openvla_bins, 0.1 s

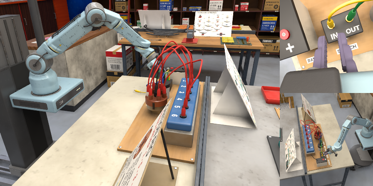R 139 -132 1349, 65 76 2, -45 40 -80, 18. Base. Camera 575, -3 -90 -43

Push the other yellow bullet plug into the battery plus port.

116 119 127 136 121 143 64 128 128 128
